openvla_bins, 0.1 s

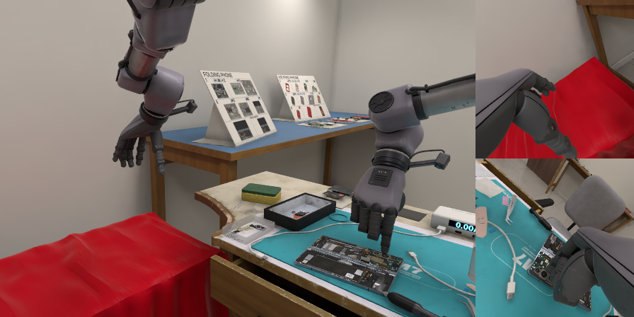R 260 154 602, -2 97 23, -59 17 -79, 0, tips 21 44 80, 21 50 125, 5 43 75, -11 40 66, -27 38 60. L -224 18 833, -2 97 23, 74 17 -65, 96, tips 15 12 123, 26 -105 124, 5 -106 125, -16 -106 122, -40 -102 103. Base. Camera 1077, 2 -97 -23

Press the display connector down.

124 129 119 128 128 128 0 128 128 128 128 128 128 128 128 128 128 128 128 128 128 128 128 128 128 128 128 128 255 128 128 128 128 128 128 128 128 128 128 128 128 128 128 128 128 128 128
